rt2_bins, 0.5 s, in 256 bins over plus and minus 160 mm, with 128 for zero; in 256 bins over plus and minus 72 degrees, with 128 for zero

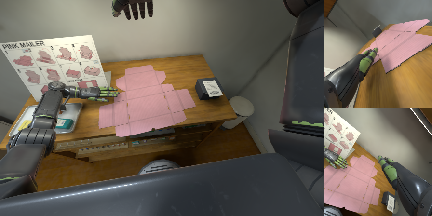R 427 16 1190, -2 0 -100, 100 3 -2, 30, tips 56 104 75, 26 143 97, 4 153 102, -17 145 98, -39 121 88. L 539 269 788, 4 -37 -93, -7 93 -37, 28, tips 55 -104 75, 27 -143 97, 5 -150 106, -17 -145 97, -39 -122 87. Base. Head -9 57. Camera 92 -8 1353, 53 -8 -84, -15 -99 0

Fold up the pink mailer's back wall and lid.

0 132 137 93 132 140 154 175 128 128 128 128 128 128 128 128 128 128 128 128 128 128 128 128 128 128 128 128 128 181 128 128 128 128 128 128 128 128 128 128 128 128 128 128 128 128 128 128 128 128
